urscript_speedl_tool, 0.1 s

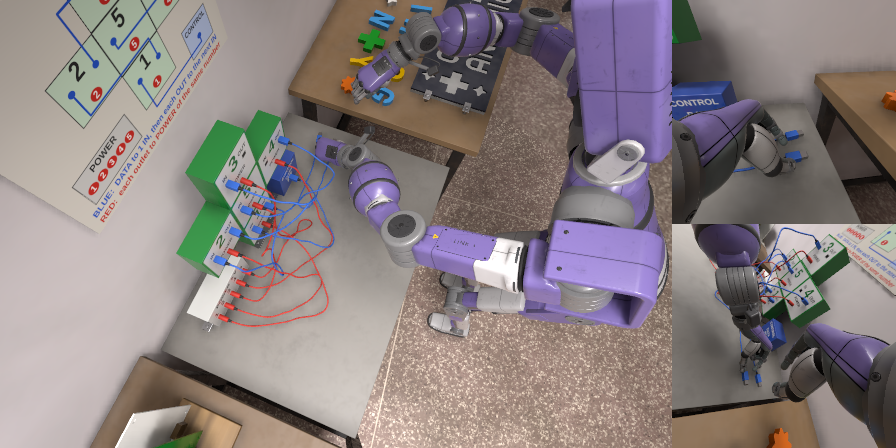R 67 897 707, -30 95 12, -79 -17 -59, 13, tips 15 27 124, 15 66 125, 7 44 74, -10 40 66. L -20 1060 660, 7 84 55, 98 5 -21, 13, tips 15 -27 125, 15 -67 126, 7 -43 74, -10 -40 66. Base. Camera 1094, -1 93 36, 100 1 0

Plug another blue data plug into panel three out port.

speedl(in_tool([0.000, 0.000, 0.000, 0.00, 0.00, 0.00]), a=5) # right
rq_move(220) # right
set_thumb([0.000, 0.000, 0.000]) # right
set_index([0.000, 0.000, 0.000]) # right
set_middle([0.000, 0.000, 0.000]) # right
set_ring([0.000, 0.000, 0.000]) # right
speedl(in_tool([-0.019, 0.001, 0.060, 0.01, 0.00, -0.04]), a=5) # left
rq_move(221) # left
set_thumb([0.000, 0.000, 0.000]) # left
set_index([0.000, 0.000, 0.000]) # left
set_middle([0.000, 0.000, 0.000]) # left
set_ring([0.000, 0.000, 0.000]) # left
set_base([0.000, 0.000, 0.00])
